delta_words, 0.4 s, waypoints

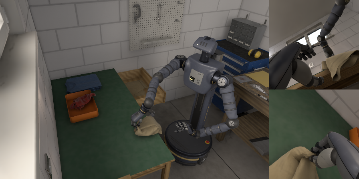R 23 1099 1053, 0 100 0, -91 0 -42, 0, tips 13 39 124, 22 51 126, 1 50 127, -12 47 121, -28 49 109. L 360 1196 1138, -98 3 -18, 3 100 1, 66, tips 15 -7 125, 21 -87 125, 4 -88 125, -13 -88 121, -28 -90 109. Base. Camera 1333, 0 58 82, 100 -1 0

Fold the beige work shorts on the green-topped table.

R left 4 down 9 near 1 tipaway 0t506532484i497480491m503488493l500500500 L left 1 tipaway 0 open 1t500501500i500500500m500500500r500500500l500500500 B499500500
